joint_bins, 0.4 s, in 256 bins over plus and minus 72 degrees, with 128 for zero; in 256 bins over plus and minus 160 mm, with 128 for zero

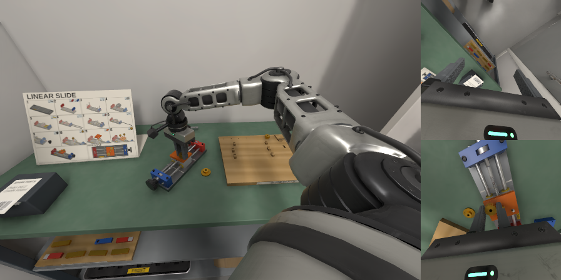R joints 100 49 -107 94 -84 80 -56, 476 -257 81, 0 0 -100, 99 15 0, 24. L joints -35 134 52 96 125 -94 38, 420 262 301, 0 0 -100, 0 100 0, 110. Torso joints 436. Base. Head -43 36. Camera 104 -60 445, 59 -55 -59, -68 -73 0

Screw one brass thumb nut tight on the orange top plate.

131 128 124 128 130 126 214 0 128 128 128 128 128 128 128 255 127 128 128 128 128 128
